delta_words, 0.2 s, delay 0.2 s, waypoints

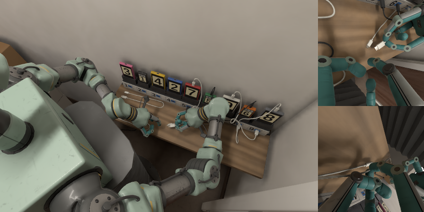R 47 868 361, -68 73 -1, -73 -68 -1, 12, tips 0 28 100, 7 0 140, -8 0 141. L -46 847 360, 68 73 1, 73 -68 1, 10, tips 0 0 147, 16 -10 108, -17 -10 109. Base. Camera 1705, -4 88 48, 100 5 0

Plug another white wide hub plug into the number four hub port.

R right 1 up 2 tipaway 0 close 3t500501502i487499493m513498493 L right 0 tipaway 0 open 1t500500500i500500501m500500500 B500500500
